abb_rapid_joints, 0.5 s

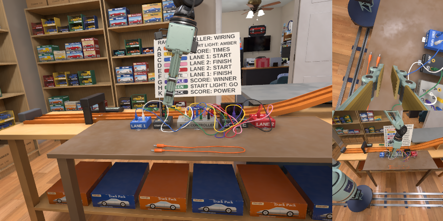R joints -28 44 99 7 51 18, 656 367 171, -24 -3 -97, -8 100 -1, 20. Torso joints 200. Base. Camera 758 -313 303, -16 95 -25, 99 15 -7
MoveAbsJ [-27.9,43.8,98.9,6.7,50.8,18.3], vmax, fine, tool0;
g_MoveTo 20.4;
Set_torso [199.8];
Set_base [0.0,0.0,0.0];

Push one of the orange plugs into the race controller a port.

MoveAbsJ [-19.8,58.1,84.1,12.2,78.6,12.4], vmax, fine, tool0;
